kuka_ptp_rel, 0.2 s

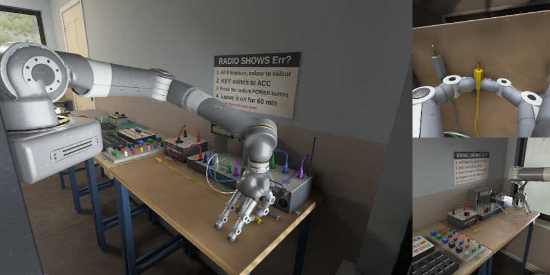R joints 7 94 -71 99 -57 -86 -46, 362 -452 866, 0 0 -100, -81 59 0, 6, tips 0 -21 158, 30 117 163, 0 9 159, -30 118 163. Torso joints 922. Base. Camera -263 -508 1323, 90 32 -29, 34 -94 1

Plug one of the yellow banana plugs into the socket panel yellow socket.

PTP_REL {A1 -1.31, A2 -0.32, A3 -0.18, A4 3.68, A5 1.06, A6 -0.79, A7 -1.83}
GRIP(0.0)
SET_index({index_x 0.0, index_y -3.2, index_z 2.1})
SET_ring({ring_x 0.0, ring_y -0.5, ring_z 0.1})
